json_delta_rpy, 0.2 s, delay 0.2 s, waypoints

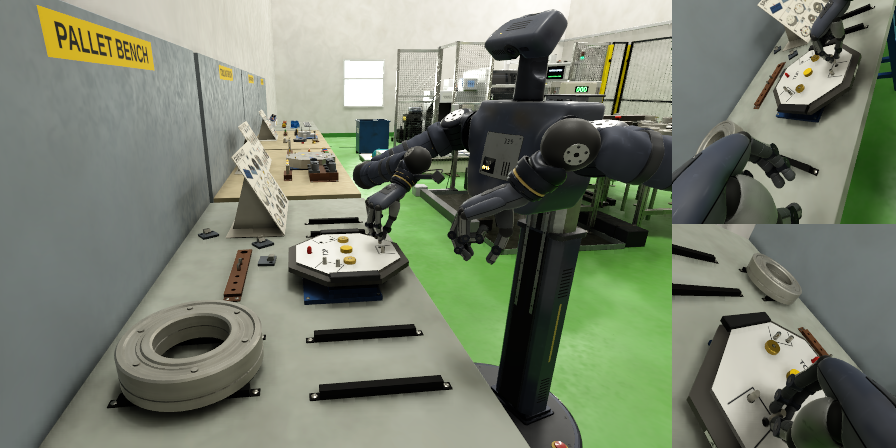R 431 -60 98, 10 1 -99, 98 15 10, 0, tips 15 39 124, 24 55 125, 6 54 125, -10 43 56, -22 42 51. L 442 311 192, 0 0 -100, -57 82 0, 23, tips 15 -28 124, 24 -66 125, 7 -66 125, -10 -40 66, -21 -39 60. Base. Camera 910 803 463, -36 -88 -32, -93 38 0

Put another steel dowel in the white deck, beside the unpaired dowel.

{"right": {"position": {"x": -0.3, "y": 0.2, "z": -13.6}, "rotation": {"roll": -0.1, "pitch": -0.3, "yaw": 0.0}, "thumb": {"thumb_x": 1.0, "thumb_y": 9.7, "thumb_z": -3.5}, "index": {"index_x": -1.7, "index_y": -4.5, "index_z": -1.9}, "middle": {"middle_x": -0.1, "middle_y": -3.1, "middle_z": -2.0}, "ring": {"ring_x": -0.1, "ring_y": 0.2, "ring_z": -0.1}, "little": {"little_x": 0.7, "little_y": -0.8, "little_z": 0.7}}, "left": {"position": {"x": 0.0, "y": -0.1, "z": 0.1}, "rotation": {"roll": 0.1, "pitch": 0.1, "yaw": 0.0}, "grip": 0.24, "index": {"index_x": 0.1, "index_y": -0.5, "index_z": 0.1}, "middle": {"middle_x": 0.0, "middle_y": 0.1, "middle_z": 0.0}, "ring": {"ring_x": 0.0, "ring_y": -0.1, "ring_z": -0.7}, "little": {"little_x": 0.5, "little_y": -0.1, "little_z": -0.1}}}
